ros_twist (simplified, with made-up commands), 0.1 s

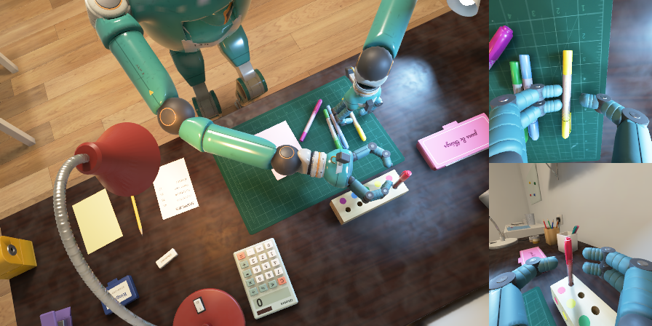R 770 188 872, 58 81 -1, 81 -58 0, 33, tips 0 -26 129, 12 24 131, -12 24 131. L 562 243 754, 0 0 -100, 13 99 0, 22, tips 0 20 129, 12 -19 130, -12 -19 130. Base. Camera 889 -132 1619, -37 5 -93, 41 90 -11

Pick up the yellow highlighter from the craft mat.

right_twist: {linear: {x: 0.000, y: 0.000, z: 0.000}, angular: {x: 0.00, y: 0.00, z: 0.00}}
right_gripper: {position: 0.032}
right_thumb: {thumb_x: 0.000, thumb_y: 0.000, thumb_z: 0.000}
right_index: {index_x: 0.000, index_y: 0.000, index_z: 0.000}
right_middle: {middle_x: 0.000, middle_y: 0.000, middle_z: 0.000}
left_twist: {linear: {x: -0.018, y: -0.002, z: -0.005}, angular: {x: 0.00, y: 0.00, z: 0.00}}
left_gripper: {position: 0.022}
left_thumb: {thumb_x: 0.000, thumb_y: 0.000, thumb_z: 0.000}
left_index: {index_x: 0.000, index_y: 0.000, index_z: 0.000}
left_middle: {middle_x: 0.000, middle_y: 0.000, middle_z: 0.000}
cmd_vel: {linear: {x: 0.000, y: 0.000}, angular: {z: 0.00}}
